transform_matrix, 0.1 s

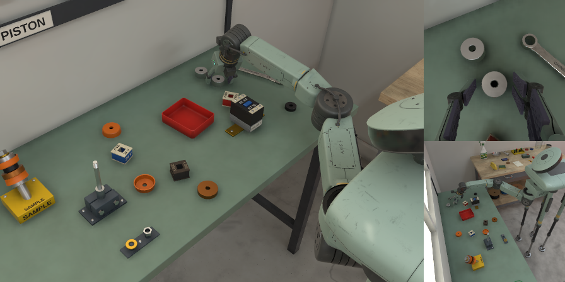R 921 -330 28, 42 -20 -89, -43 -90 0, 64. Base. Camera 28 649 978, 50 -53 -69, -70 -71 4
matrix: 0.802 -0.427 0.417 0.921 -0.379 -0.904 -0.197 -0.330 0.461 0.000 -0.888 0.028; gripper: 0.064
base: 0.000 0.000 0.000

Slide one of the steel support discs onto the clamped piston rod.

matrix: 0.802 -0.428 0.417 0.921 -0.380 -0.904 -0.197 -0.330 0.461 0.000 -0.887 0.025
